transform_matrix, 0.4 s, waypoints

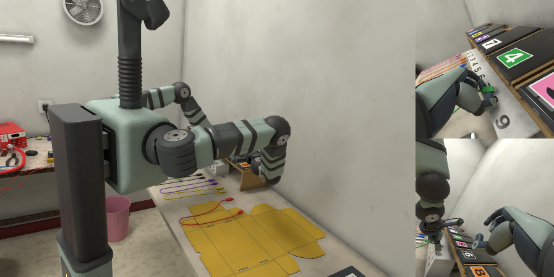R 562 -3 216, 24 83 -50, 54 31 78, 13, tips 14 21 91, 14 58 91, 5 36 62, -8 34 56. L 624 222 60, 48 -11 -87, -23 -97 0, 8, tips 17 -26 91, 15 -55 91, 6 -38 53, -8 -36 47. Base. Camera -311 -718 647, 65 68 -33, 74 -67 8
right matrix: -0.806 0.541 0.242 0.562 0.458 0.311 0.833 -0.003 0.375 0.782 -0.498 0.216; gripper: 0.013; thumb: 0.014 0.021 0.091; index: 0.014 0.058 0.091; middle: 0.005 0.036 0.062; ring: -0.008 0.034 0.056
left matrix: 0.844 -0.229 0.484 0.624 -0.199 -0.973 -0.114 0.222 0.497 0.000 -0.867 0.060; gripper: 0.008; thumb: 0.017 -0.026 0.091; index: 0.015 -0.055 0.091; middle: 0.006 -0.038 0.053; ring: -0.008 -0.036 0.047
base: 0.000 0.000 0.000

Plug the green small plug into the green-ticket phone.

right matrix: -0.803 0.543 0.245 0.562 0.464 0.312 0.829 -0.003 0.374 0.780 -0.502 0.216; thumb: 0.015 0.021 0.091; index: 0.015 0.058 0.091
left matrix: 0.845 -0.230 0.482 0.625 -0.199 -0.973 -0.116 0.222 0.496 0.002 -0.868 0.060; gripper: 0.005; thumb: 0.015 -0.028 0.089; index: 0.015 -0.053 0.091; middle: 0.006 -0.037 0.062; ring: -0.008 -0.034 0.055
